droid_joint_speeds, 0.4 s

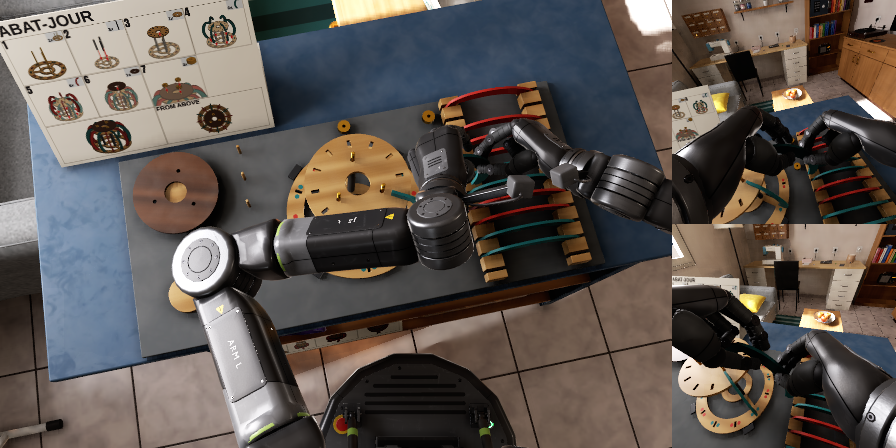R joints 80 46 -81 111 63 -43 76, 492 -29 242, -6 63 -77, 99 16 5, 0, tips 14 39 124, 24 54 125, 6 54 125, -10 43 56, -22 42 51. L joints 74 27 -66 120 34 -94 104, 483 8 283, 26 -43 -87, -94 -31 -12, 13, tips 15 -33 125, 23 -61 125, 6 -61 125, -10 -40 65, -21 -39 59. Torso joints 323. Base. Camera 138 190 1165, 27 1 -96, 0 -100 -1

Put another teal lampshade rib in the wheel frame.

[0.00, 0.00, 0.00, 0.00, 0.00, 0.00, 0.00, 1.00, 0.000, 0.000, 0.000, 0.000, 0.000, 0.000, 0.000, 0.000, 0.000, 0.000, 0.000, 0.000, 0.000, 0.000, 0.000, 0.00, 0.00, 0.00, 0.00, 0.00, 0.00, 0.00, 1.00, 0.000, -0.015, 0.000, 0.000, 0.016, 0.000, 0.000, 0.016, 0.000, 0.000, 0.000, 0.000, 0.000, 0.000, 0.000, 0.000, 0.000, 0.000, 0.000]
